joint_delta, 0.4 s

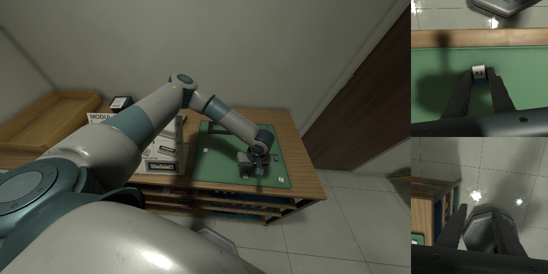R joints 107 89 -101 125 -86 95 -74, 405 -498 240, 0 1 -100, -94 -35 -1, 44. L joints 81 15 -108 107 -106 74 -55, 485 -2 18, 0 1 -100, -48 88 1, 29. Torso joints 767. Base. Head 27 50. Camera 124 32 668, 57 29 -77, 45 -89 0

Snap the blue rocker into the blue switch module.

L515505521516520521576500 B500500500
